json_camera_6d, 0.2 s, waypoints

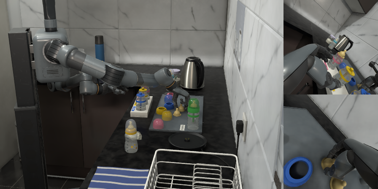R 220 71 1969, 1 94 33, 99 -6 12, 28, tips 17 24 124, 25 67 125, 6 69 126, -13 40 62. L -99 -26 2027, 95 28 -8, -17 31 -93, 68, tips 16 -4 124, 27 -88 125, 6 -89 125, -13 -40 67. Base. Camera 727, -1 -95 -32
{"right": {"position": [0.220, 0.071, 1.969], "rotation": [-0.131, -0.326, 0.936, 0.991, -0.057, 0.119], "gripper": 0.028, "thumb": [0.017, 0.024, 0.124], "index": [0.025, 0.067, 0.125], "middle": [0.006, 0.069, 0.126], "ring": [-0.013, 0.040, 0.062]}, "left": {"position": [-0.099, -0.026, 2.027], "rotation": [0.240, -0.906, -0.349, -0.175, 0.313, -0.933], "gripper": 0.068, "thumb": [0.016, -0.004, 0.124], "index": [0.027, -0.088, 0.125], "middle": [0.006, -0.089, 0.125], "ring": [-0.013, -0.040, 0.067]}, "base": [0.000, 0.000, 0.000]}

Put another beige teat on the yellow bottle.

{"right": {"position": [0.208, 0.046, 1.964], "rotation": [-0.132, -0.327, 0.936, 0.991, -0.058, 0.120], "gripper": 0.013, "thumb": [0.018, 0.030, 0.122], "index": [0.025, 0.065, 0.124], "middle": [0.006, 0.063, 0.124], "ring": [-0.013, 0.040, 0.060]}, "left": {"position": [-0.099, -0.026, 2.027], "rotation": [0.240, -0.906, -0.349, -0.175, 0.313, -0.933], "gripper": 0.068, "thumb": [0.016, -0.004, 0.124], "index": [0.028, -0.089, 0.125], "middle": [0.006, -0.089, 0.125], "ring": [-0.013, -0.040, 0.066]}, "base": [0.000, 0.000, 0.000]}
